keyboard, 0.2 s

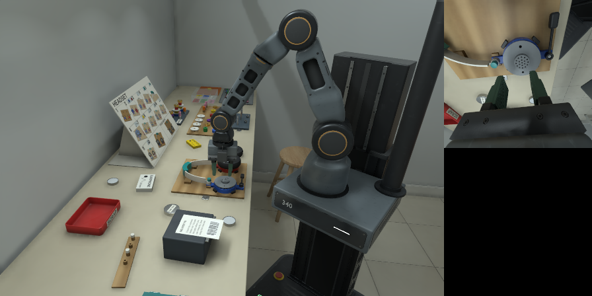R 16 541 924, 0 100 -1, 100 0 -5, 42. Base. Camera 621, 1 44 90, 100 -3 0

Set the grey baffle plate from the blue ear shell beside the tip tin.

> d9 f21 w12 e2
